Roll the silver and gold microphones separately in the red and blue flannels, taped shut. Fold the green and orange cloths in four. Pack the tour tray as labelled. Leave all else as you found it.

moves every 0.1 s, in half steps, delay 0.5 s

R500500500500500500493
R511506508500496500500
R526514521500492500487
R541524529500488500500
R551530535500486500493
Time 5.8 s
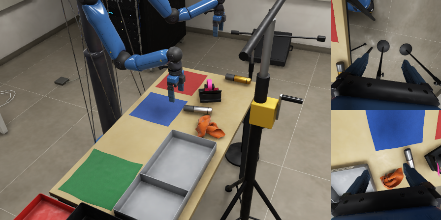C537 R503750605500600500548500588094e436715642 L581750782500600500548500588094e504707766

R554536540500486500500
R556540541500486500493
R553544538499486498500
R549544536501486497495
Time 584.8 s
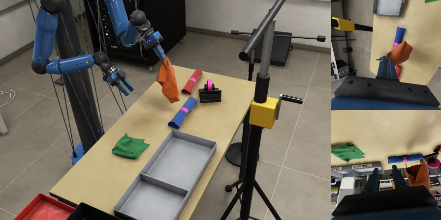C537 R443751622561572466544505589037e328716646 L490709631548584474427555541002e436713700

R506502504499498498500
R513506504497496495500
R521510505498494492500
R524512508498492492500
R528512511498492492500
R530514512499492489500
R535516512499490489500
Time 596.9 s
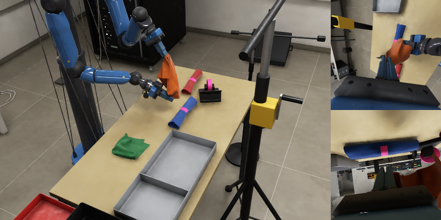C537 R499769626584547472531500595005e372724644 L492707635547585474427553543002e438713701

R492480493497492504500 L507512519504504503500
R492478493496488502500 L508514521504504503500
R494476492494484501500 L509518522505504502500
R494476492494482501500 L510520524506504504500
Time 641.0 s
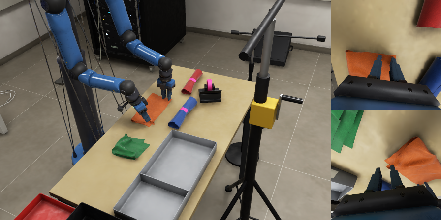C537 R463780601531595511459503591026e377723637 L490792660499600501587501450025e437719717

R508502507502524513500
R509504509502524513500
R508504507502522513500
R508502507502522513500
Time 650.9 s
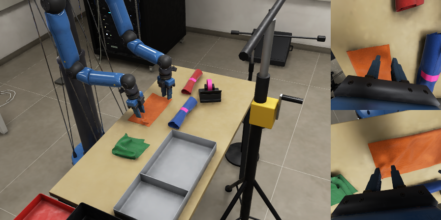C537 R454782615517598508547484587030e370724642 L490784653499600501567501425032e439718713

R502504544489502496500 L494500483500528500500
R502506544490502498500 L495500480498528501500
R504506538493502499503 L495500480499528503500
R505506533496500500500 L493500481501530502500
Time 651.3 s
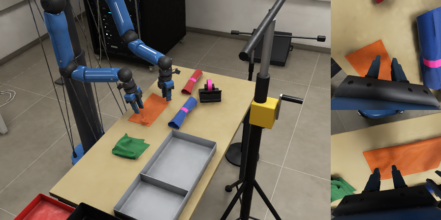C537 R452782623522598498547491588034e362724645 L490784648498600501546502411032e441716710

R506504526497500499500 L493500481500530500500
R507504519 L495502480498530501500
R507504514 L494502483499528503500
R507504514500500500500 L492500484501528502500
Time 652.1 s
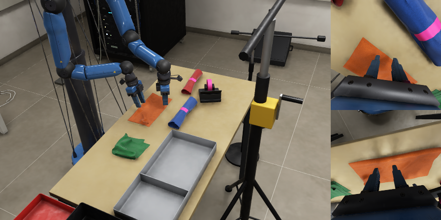C537 R454784638524596487549500587037e359723644 L487784640498600501502501400035e443713703

R504504509 L494504487500522500500
R504502509 L494504487498522501500
R504502509 L492506488498520501500
R504502507 L492508488500518500500
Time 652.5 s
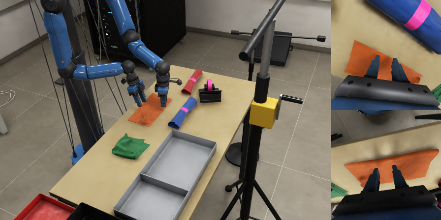C537 R455785641524596487549500587037e361724643 L485784636497600502481501402035e443711700

R502502504 L495508489500516500500
R501502502 L496506493500512500500
L496504496498510501500
R501500502
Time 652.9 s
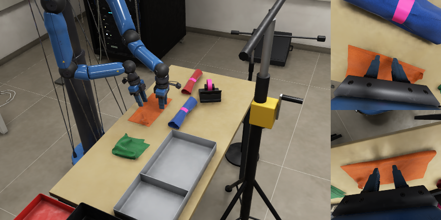C537 R456786643524596487549500587037e362724643 L484785633497600502467501406035e444710698

L500500500
hold
hold
R499502498 L500504500
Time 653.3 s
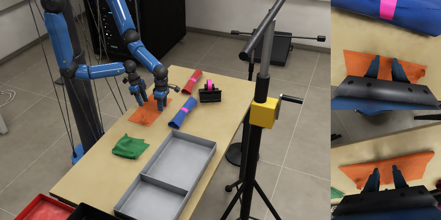C537 R457787644524596487549500587037e363724643 L483787631497600502454501411035e444709696

R499506498 L500508500
R498508501 L500512500499500498500
R499510503 L502512499
R500510500 L500512500
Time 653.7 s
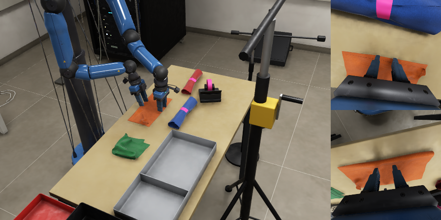C537 R457787644524596487549500587037e363724643 L482788631497600501452500413035e444709696

R500510500 L502510499
R500510500 L500510500
R500510500 L500508500
R500508500500500500497 L500508500
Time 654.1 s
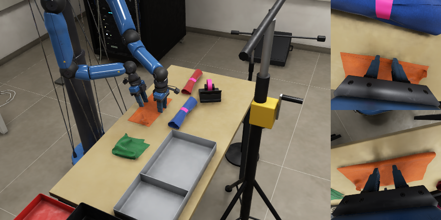C537 R457788644524596487549500587037e363724643 L483789630497600501452500413035e444709695

R500508500500500500509 L500506500
R500508500
L498502501
R500502500
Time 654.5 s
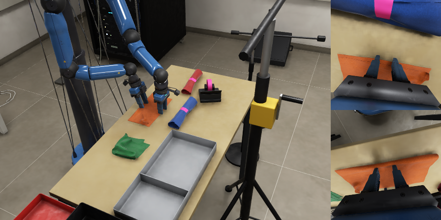C537 R457791644524596487549500587037e364724643 L483792630498600501452500413035e445708695

hold
hold
L500502500
hold
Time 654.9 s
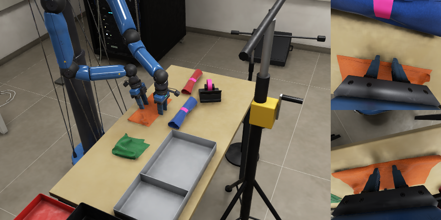C537 R457792644524596487549500587036e364724644 L483793630498600501452500413035e445707694

hold
R498502501500500500494 L500502500500500500496
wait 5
R499502498500500500497 L500502500500500500495
hold
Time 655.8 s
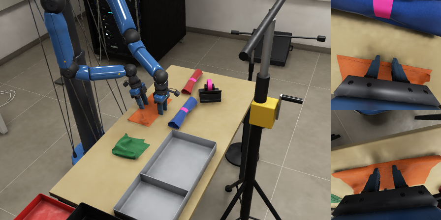C537 R457792644525596487549500587036e364724644 L483793630498600501452500413031e445707694

hold
R500502500
hold
hold
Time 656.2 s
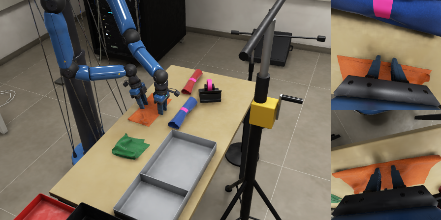C537 R457792644525596487549500587027e364724644 L483793630498600501452500413026e445707694

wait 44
R500502500500500500495 L500502500500500500496
hold
hold
hold
hold
hold
R500502500501500502496 L500502500500500500496
hold
hold
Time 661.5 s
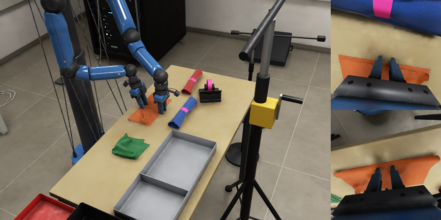C537 R457792644525596487549500587023e364724644 L483793630498600501452500413023e445707694

hold
R499502498500500500496 L499502503500500500496
hold
R498502501 L500502500
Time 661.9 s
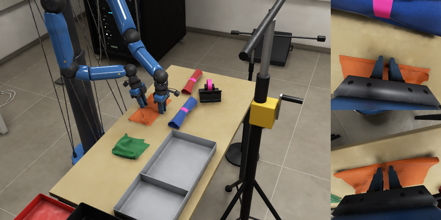C537 R457792644525596487549500587019e364724644 L483793630498600501452500413019e445707694

hold
R500502500500500500496 L500502500500500500497
hold
hold
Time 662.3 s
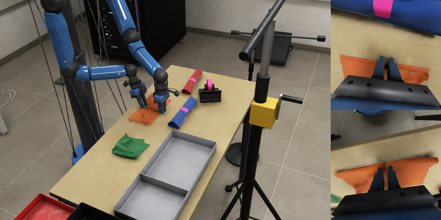C537 R457792644524596487549500587015e364724644 L483793630498600501452500413015e445707694

hold
R500502500500500500494 L500502500500500500494
R500502500500500500494 L500502500500500500494
L501502502500500500495
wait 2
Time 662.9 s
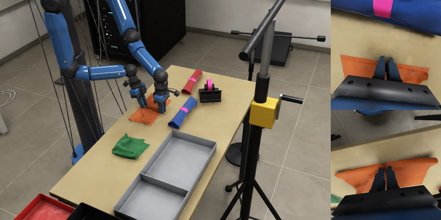C537 R457792644524596487549500587012e364724644 L483793630498600501452500413012e445707694

hold
hold
hold
hold
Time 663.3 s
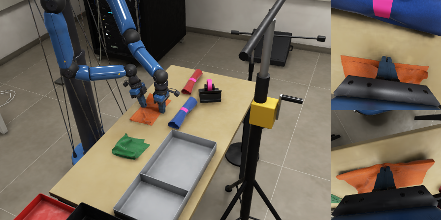C537 R457792644524596487549500587003e364724644 L483793630497600501451500413003e445707694

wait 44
R498502501
hold
hold
hold
L498502501
hold
hold
R500500500 L501500502
R500498500 L501498502
R500494500 L500494500
R500492500 L498490501
R500490500500500500495 L498488501
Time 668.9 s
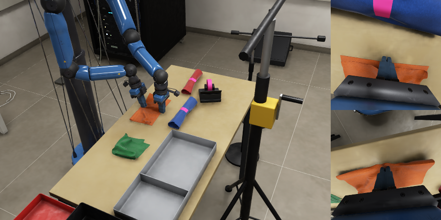C537 R457792644524596487549500587003e364724644 L482793630498600501452500413002e445708694

R500488500 L500488500
R500486500 L499486498
R500486500 L500484500
R500484500 L500482500
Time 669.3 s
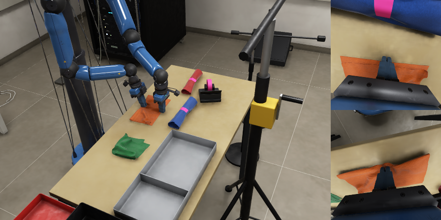C537 R457791644524596487549500587002e364724644 L482792631497600501452500413002e445708695

R500482500502500499500 L498482501498500501500
R500482500 L498484501
R500486500502500499500 L500488500
L500492500
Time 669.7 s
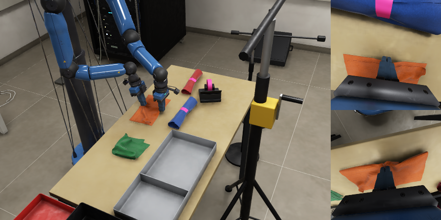C537 R457789644524596487549500587002e364724643 L482789631498600501452500413002e444709696

hold
L500500500
hold
hold
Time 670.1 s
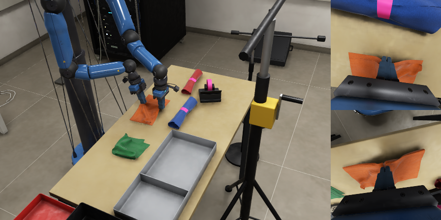C537 R457785644525596488549499587002e363724643 L482786631497600500452499413002e443710697

R500492500 L500494500
R500486500 L500488500
R500484500 L498482501498500501500
R500480500 L498480501
R500476500502500499500 L499478503
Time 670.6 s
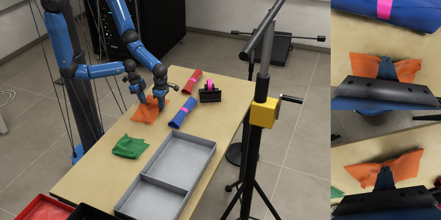C537 R457785644525596488549498587002e363724643 L482785631497600500452499413002e443710697

R500476500 L500476500501500502500
R500476500 L500476500
R500476500 L500476500
R500476500 L500476500498500501500
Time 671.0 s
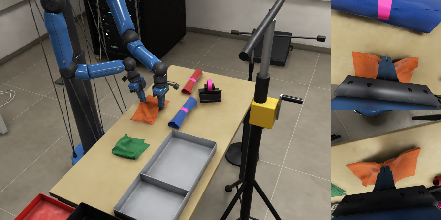C537 R457782644525596488549498587002e363724643 L482782631497600499452498413002e443710698

R500478500502500499500 L500476500
R500478500 L500478500
R500478500 L500478500500498500500
R500478500502498499500 L501478502498498501500
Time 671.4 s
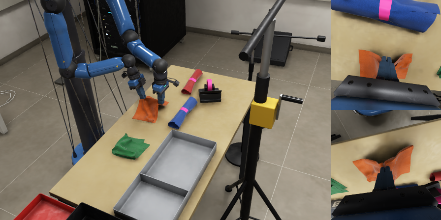C537 R457776644525596489549497587002e363724643 L482777631496600500452498413002e442711699

R499478498502496499500 L501478502498496501500
R501478497502496499500 L501478502
R501478497502494499500 L501478502501496502500
R498476496500494500500 L504478503498494501500
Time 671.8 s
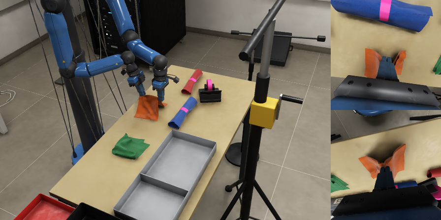C537 R457771644526596490549497587002e363724643 L482772631496600499452497412002e442711699

R498478496500494500500 L504478503498494501500
R501478497502494499500 L502478504500494500500
R501480497502494499500 L501478502500494500500
R500482496500494500500 L501480502498494501500
